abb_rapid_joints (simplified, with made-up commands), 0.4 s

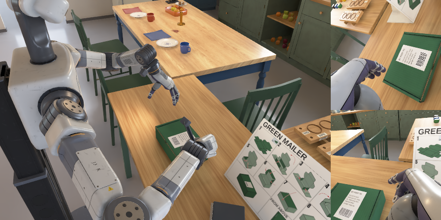R joints 49 78 -67 117 89 -23 42, 495 -216 993, -4 71 -70, 100 5 0, 71, tips 15 -12 123, 15 106 124, 7 43 74, -10 40 66, -21 39 60. L joints 54 34 -53 120 54 -94 35, 474 83 1009, -15 9 -98, -83 53 17, 96, tips 15 13 123, 22 -106 124, 4 -107 126, -12 -107 121, -28 -103 103. Torso joints 744. Base. Camera 123 -854 1700, 29 74 -60, 93 -38 -2
T_ROB_R: MoveAbsJ [49.2,77.5,-67.4,117.0,88.7,-23.4,42.3], v10, fine, tool0;
T_ROB_R: g_MoveTo 71.0;
T_ROB_R: Set_thumb [14.9,-11.7,123.2];
T_ROB_R: Set_index [14.7,105.5,123.7];
T_ROB_R: Set_middle [6.6,43.2,74.1];
T_ROB_R: Set_ring [-9.9,40.3,66.2];
T_ROB_R: Set_little [-21.1,38.8,59.7];
T_ROB_L: MoveAbsJ [54.4,34.1,-52.8,119.6,53.7,-94.2,34.5], v10, fine, tool0;
T_ROB_L: g_MoveTo 96.0;
T_ROB_L: Set_thumb [14.7,12.6,122.5];
T_ROB_L: Set_index [21.6,-105.5,123.9];
T_ROB_L: Set_middle [3.7,-106.5,125.6];
T_ROB_L: Set_ring [-12.5,-107.1,121.5];
T_ROB_L: Set_little [-27.9,-102.9,103.1];
Set_torso [743.6];
Set_base [0.0,0.0,0.0];

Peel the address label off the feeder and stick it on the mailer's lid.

Stop;
